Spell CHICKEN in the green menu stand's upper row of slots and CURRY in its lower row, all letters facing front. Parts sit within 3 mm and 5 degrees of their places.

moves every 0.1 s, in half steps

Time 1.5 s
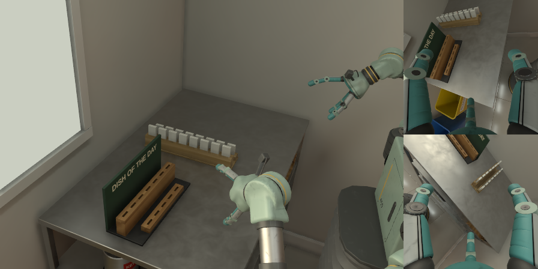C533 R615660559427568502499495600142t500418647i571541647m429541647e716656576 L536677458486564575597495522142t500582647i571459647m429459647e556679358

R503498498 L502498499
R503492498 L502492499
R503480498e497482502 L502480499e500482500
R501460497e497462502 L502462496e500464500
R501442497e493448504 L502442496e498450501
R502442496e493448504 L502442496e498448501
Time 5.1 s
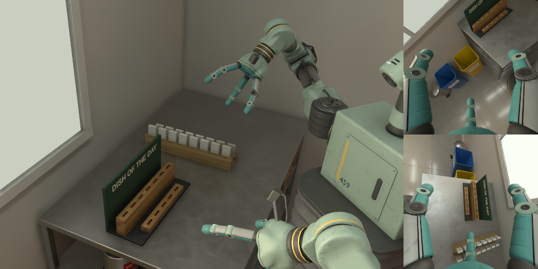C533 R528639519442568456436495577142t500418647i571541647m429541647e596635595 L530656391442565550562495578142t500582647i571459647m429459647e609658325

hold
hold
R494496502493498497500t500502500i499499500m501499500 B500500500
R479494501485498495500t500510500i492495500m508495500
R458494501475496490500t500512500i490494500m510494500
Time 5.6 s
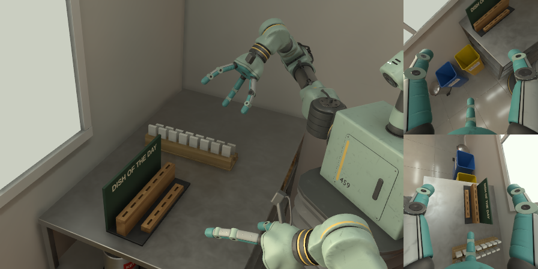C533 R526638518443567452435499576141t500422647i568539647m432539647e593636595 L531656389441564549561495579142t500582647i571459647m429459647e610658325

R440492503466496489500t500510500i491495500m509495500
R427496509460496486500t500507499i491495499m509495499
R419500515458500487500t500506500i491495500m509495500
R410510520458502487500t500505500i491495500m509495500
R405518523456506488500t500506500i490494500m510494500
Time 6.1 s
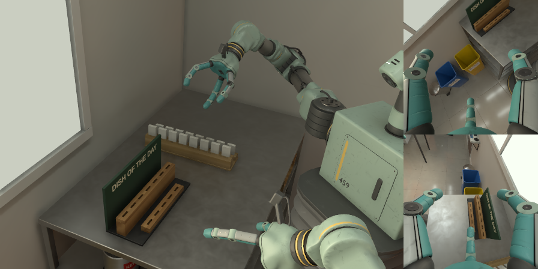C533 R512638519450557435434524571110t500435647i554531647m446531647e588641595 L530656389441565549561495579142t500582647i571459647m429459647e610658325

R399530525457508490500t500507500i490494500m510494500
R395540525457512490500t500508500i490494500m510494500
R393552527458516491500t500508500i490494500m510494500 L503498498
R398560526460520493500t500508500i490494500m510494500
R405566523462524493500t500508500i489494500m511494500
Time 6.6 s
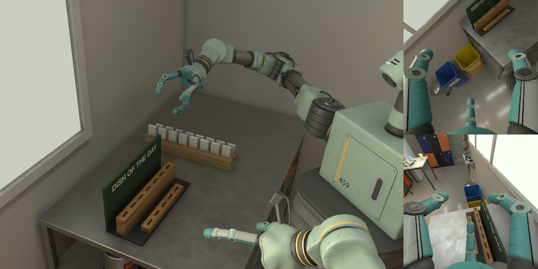C533 R488646525449537422442552563081t500446647i540523647m460523647e581646593 L530656389441565549561495579142t500582647i571459647m429459647e610658325

R415566520462526493500t500508500i489494500m511494500
R428562511465528494500t500512500i489494500m511494500
R441558508465530494500t500512500i489494500m511494500
R456548502468532495500t500512500i495497500m505497500
R468540502467532493500t500512500i496498500m504498500
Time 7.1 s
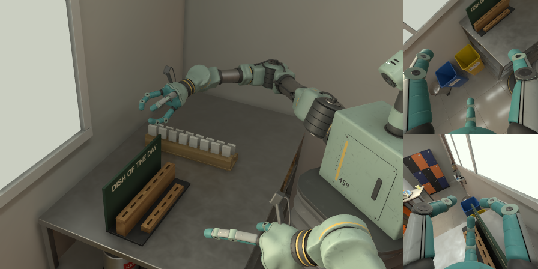C533 R469661529433516428459573554044t500464647i523513647m477513647e576652592 L530656389441565549561495579142t500582647i571459647m429459647e610658325

R480528499468532492500t500512500
R487522499467532490500t500506498i490494496m510494496
R494514499469532489500t500503500i499499500m501499500
R500510500468532487500t500502500
R504506502470530486500
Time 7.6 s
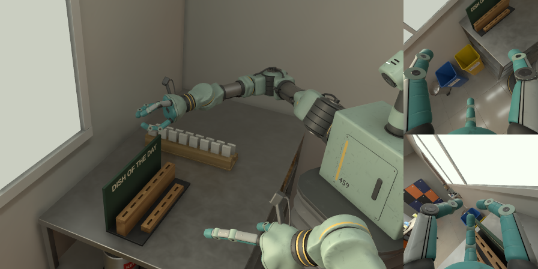C533 R465667529418506443477588542031t500474646i519511646m481511646e577658591 L531656389441565549561495579142t500582647i571459647m429459647e610658325

R508504505470530484500
R512504507472530482500
R514504510472530480500
R516502513472530480500
R518502517473530477500
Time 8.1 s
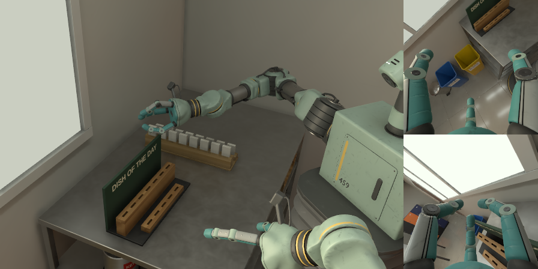C533 R466668531408506461496596526032t500476646i521512647m479512647e579657592 L531656389441565549561495579142t500582647i571459647m429459647e610658325

R520502520475530476500
R521502525476530475500
R520502527476530475500
R521504532478530474500
R521504539480530473500
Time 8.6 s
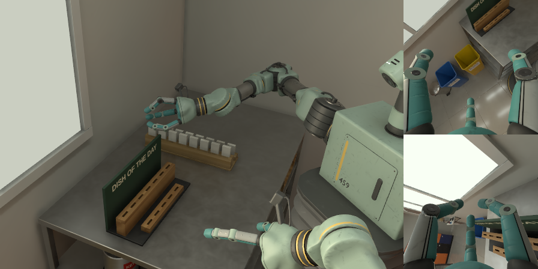C533 R470670538404520482520598503032t500476646i521512647m479512647e581653593 L531656389441564549561495579142t500582647i571459647m429459647e610658325

R519504545480530473500
R517502551480530473500
R514502555481530471500
R512502562480530470500
R512504566480530470500
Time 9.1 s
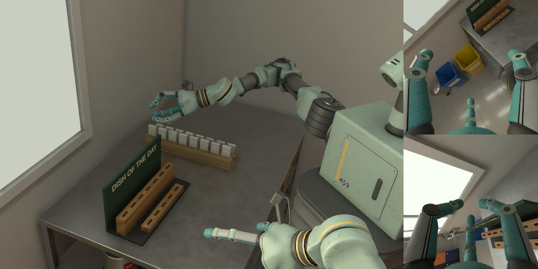C533 R473672550408539499539590481032t500476646i521512647m479512647e583649594 L531656389441564549561495579142t500582647i571459647m429459647e610658325

R511504572479528471500e503488501
R510506574479528471500e500492500
R510508577478526469500
R510510577478526469500
R511514576475524469500
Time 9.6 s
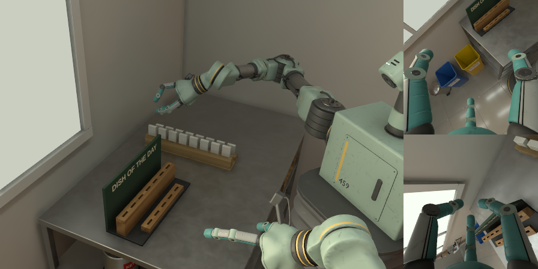C533 R475675567420560509551574457032t500476646i521512647m479512647e585646594 L531656389441565549561495579142t500582647i571459647m429459647e610658325

R515518574473522470500
R518522572473520470500e494492499
R521526570472518468500e493494500
R524528566470516469500e490494499
R527534564469514467500e487494499
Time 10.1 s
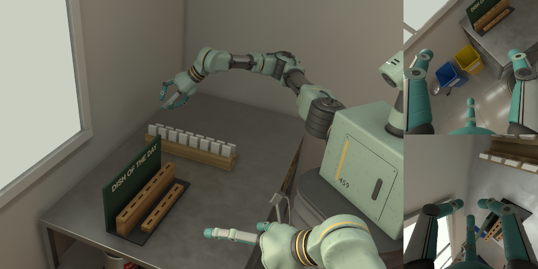C533 R479681583438579505558549435032t500476646i521512647m479512647e584644594 L531656389441564549561495579142t500582647i571459647m429459647e610658325

R533536562470512469500
R538538561469510467500
R544542560469510467500
R549542561468512469500
R558542563469512470500
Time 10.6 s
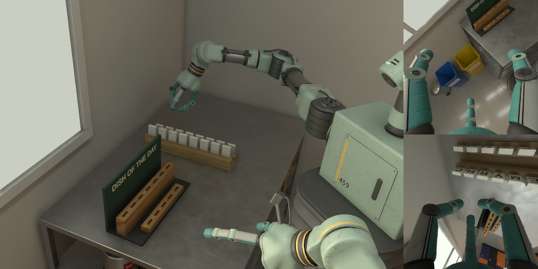C533 R488691597459590488560517422032t500476646i521512647m479512647e582642594 L531656389441564549561495579142t500582647i571459647m429459647e610658325

R564540568468514473500
R569534572469516475500
R570526574471516478500
R559514562480514484500
R543506544486510490500
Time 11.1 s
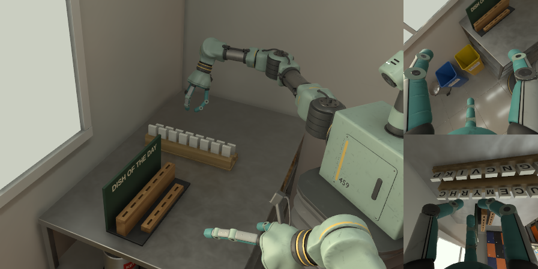C533 R501699610472592472552490415032t500476646i521512647m479512647e579642593 L531656389441564549561495579142t500582647i571459647m429459647e610658325

R525500524494506494500
R512498511
hold
hold
hold
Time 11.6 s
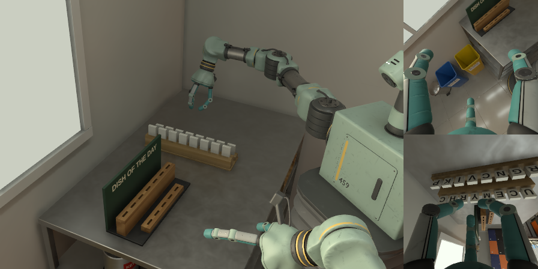C533 R505699615475592469549484414032t500476646i521512647m479512647e578642593 L530656389441564549561495579142t500582647i571459647m429459647e610658325

hold
hold
R505494497
hold
R506494498
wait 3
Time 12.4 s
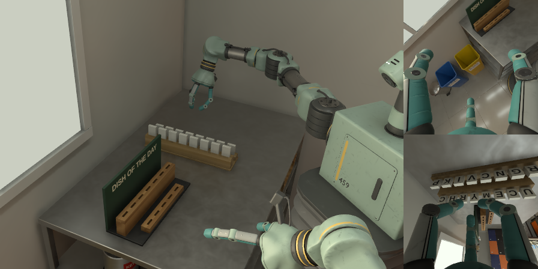C533 R506699615475592469549484414032t500476646i521512647m479512647e579642593 L531656389441564549561495579142t500582647i571459647m429459647e610658325

R505490497500506500500
R510488493503512501500
R517492486504520499500e547502510
R525500479506528501500e564500511
R527506475507536500500e570496509
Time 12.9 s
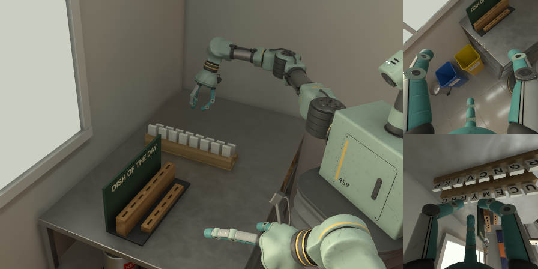C533 R508699613471592475536487408032t500476646i521512647m479512647e586642594 L531656389441564549561495579142t500582647i571459647m429459647e610658325

R528512477507540500500
R527514475507542500500
R527516475507542500500
R529520471507542500500
R531522470507542500500
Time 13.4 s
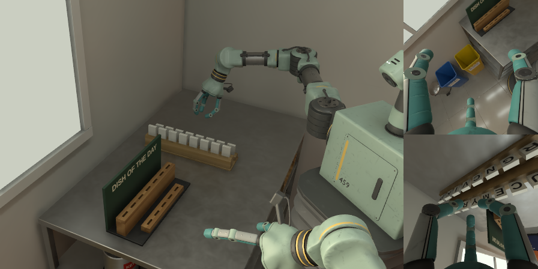C533 R514703607466594492505493400032t500476646i521512647m479512647e600638595 L530656389441565549561495579142t500582647i571459647m429459647e610658325

R534524471507542500500
R532522472507542500500
R529522474507542500500
R525520476506540501500
R524520478506536501500e503484498
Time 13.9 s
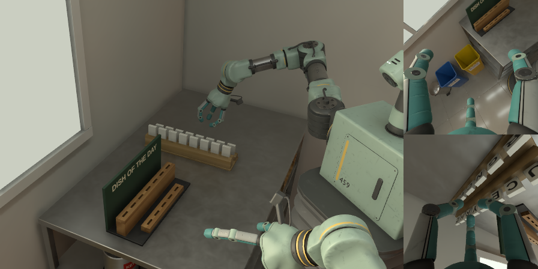C533 R520709602466594508473498404032t500476646i521512647m479512647e607632594 L531656389441564549561495579142t500582647i571459647m429459647e610658325

R524522478504532499500
R521524481
R517522486500510500500
R513516491
R508508495
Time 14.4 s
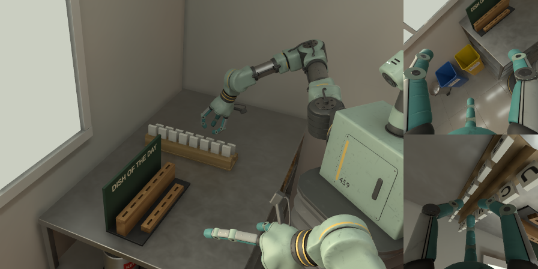C533 R523714599467594513462500407032t500476646i521512647m479512647e607631594 L531656389441565549561495579142t500582647i571459647m429459647e610658325

hold
hold
hold
R502518499
R502540499
R502558499e479530504
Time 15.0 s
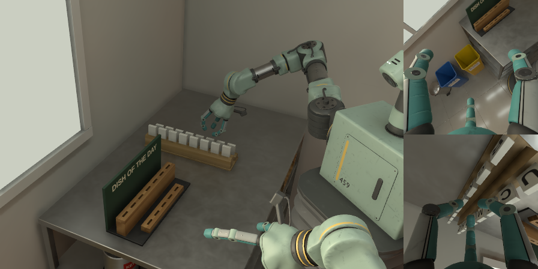C533 R523717599467594513462499407032t500476646i521512647m479512647e606632594 L531656389441564549561495579142t500582647i571459647m429459647e610658325

R503560501t500504500i496498500m504498500e483534504
R502554499i495497500m505497500
R503544501503502501500t500505500
R502530499t500505500i495497499m505497499
R503520498t500504500i495497499m505497499
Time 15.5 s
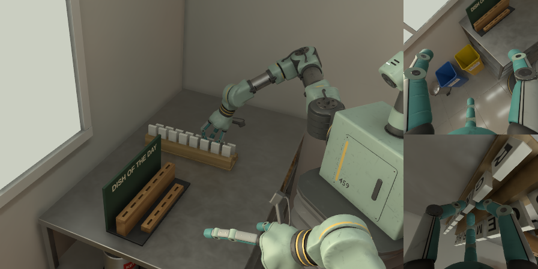C533 R523729599467593514462500408021t500481646i516509647m484509647e603638595 L530656389441565549561495579142t500582647i571459647m429459647e610658325

R503510498500500500500t500505500i495497500m505497500
R504504499t500499500i496498500
Ri501501500m504497500
R503500501m505496499
Rm505496500
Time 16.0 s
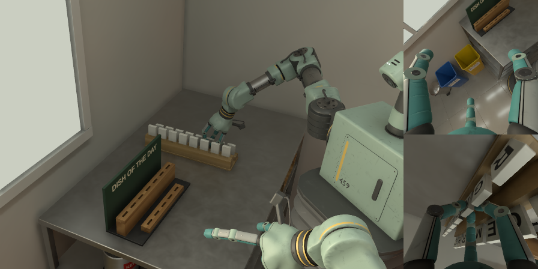C533 R523731599467593514462500408015t500481647i513508646m489507647e602639595 L531656389441564549561495579142t500582647i571459647m429459647e610658325

Rt500505498i495497498m503498497
Rt500507497i492495497m505497496
hold
R502494499i496497498m503495497
R502490499t500505498i498497499m502495498
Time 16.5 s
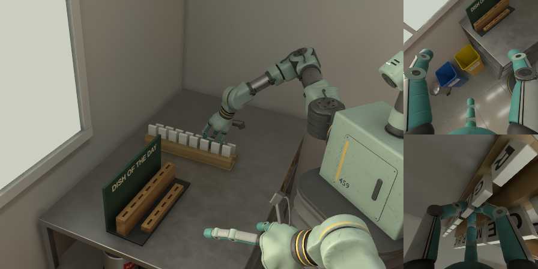C533 R523731599467593514462500408010t500482646i509506645m492506646e602639595 L531656389441565549561495579142t500582647i571459647m429459647e610658325

R502478499
R502466499500504500500e504490499
R502450496499514498500e509482499
R500440493497526499500
R498434489496536498500
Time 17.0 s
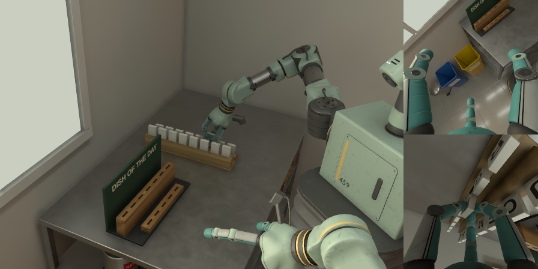C533 R523724599469594516455500411010t500482646i509506645m492506646e604636595 L531656389441564549561495579142t500582647i571459647m429459647e610658325

R492432484496544498500i499496498m501495498
R487436477497546495500
R484442472497546495500e457474497
R481450467498546497500
R478456462496546498500
